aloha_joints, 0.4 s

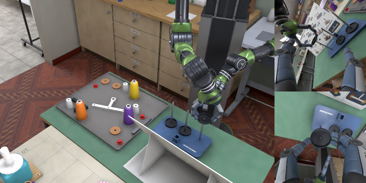R joints -21 19 90 37 -92 118, 542 26 982, 0 0 -100, 1 -100 0, 51, tips 0 -34 145, 12 35 146, -12 34 146. L joints -48 -34 115 -16 -33 55, 388 20 970, 96 -26 -8, -19 -40 -90, 126, tips 0 75 145, 12 -74 147, -12 -74 147. Torso joints 732. Base. Camera 1405 45 1787, -73 -27 -63, -35 94 0
[-0.830, -0.590, 2.009, -0.278, -0.569, 0.954, 1.00, 0.000, 0.075, 0.145, 0.012, -0.074, 0.147, -0.012, -0.074, 0.147, -0.366, 0.331, 1.570, 0.643, -1.607, 2.051, 0.40, 0.000, -0.034, 0.145, 0.012, 0.035, 0.146, -0.012, 0.034, 0.146, 0.732, 0.000, 0.000, 0.000]

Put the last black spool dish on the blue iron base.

[-0.829, -0.590, 2.009, -0.276, -0.569, 0.952, 1.00, 0.000, 0.075, 0.145, 0.012, -0.074, 0.147, -0.012, -0.074, 0.147, -0.356, 0.396, 1.343, 0.670, -1.582, 2.025, 0.29, 0.000, -0.024, 0.143, 0.012, 0.026, 0.145, -0.012, 0.024, 0.144, 0.732, 0.000, 0.000, 0.000]
